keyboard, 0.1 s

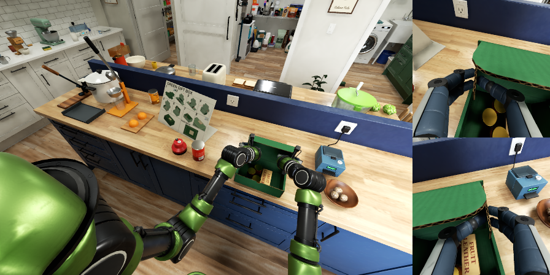R 388 634 493, 44 57 69, 84 0 -54, 0, tips 0 1 140, 12 17 145, -12 19 145. L 219 636 567, 20 57 80, 97 0 -24, 1, tips 0 0 141, 12 -17 145, -12 -18 145. Base. Head 25 45. Camera 1717, 0 71 71, 100 0 0

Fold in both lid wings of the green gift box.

R> x1 thumb 0 2 0 index 0 -1 0 L> x1 thumb 0 -2 0 index 0 1 0 middle 0 1 0
